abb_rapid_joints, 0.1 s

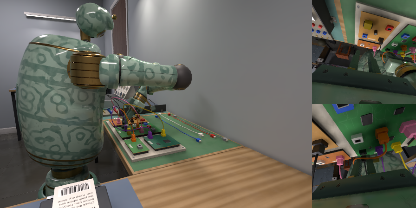R joints 99 7 -103 103 -85 91 61, 274 31 861, -61 -1 -79, 1 -100 0, 15. L joints 117 39 -109 104 -89 119 20, 382 182 948, -61 0 -79, 0 -100 0, 25. Torso joints 236. Base. Camera 48 -824 1121, 41 89 -20, 91 -42 1
T_ROB_R: MoveAbsJ [98.9,6.8,-102.5,103.3,-84.9,91.2,61.4], vmax, fine, tool0;
T_ROB_R: g_MoveTo 14.8;
T_ROB_L: MoveAbsJ [117.3,39.2,-109.4,104.2,-88.7,118.9,20.1], vmax, fine, tool0;
T_ROB_L: g_MoveTo 24.8;
Set_torso [235.8];
Set_base [0.0,0.0,0.0];

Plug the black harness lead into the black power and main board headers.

T_ROB_R: MoveAbsJ [98.2,6.6,-103.2,102.9,-85.4,90.6,61.2], vmax, fine, tool0;
T_ROB_R: g_MoveTo 0.0;
T_ROB_L: MoveAbsJ [117.3,39.2,-109.5,104.2,-88.7,118.9,20.0], vmax, fine, tool0;
Set_base [0.0,-0.1,0.0];
